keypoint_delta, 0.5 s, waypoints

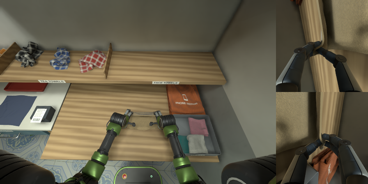R 139 879 414, -17 61 77, -14 -79 59, 0, tips 0 -4 146, 12 8 147, -12 11 147. L -60 880 416, 32 61 73, -24 79 -56, 0, tips 0 -6 141, 12 -11 149, -12 -19 143. Base. Head 0 54. Camera 968, 0 81 58, 100 0 0

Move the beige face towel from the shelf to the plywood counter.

R501540455500500500500500500t500534475i500473484m500470484 L501540455t500477482i500537479m500506498 B500500500 E500500
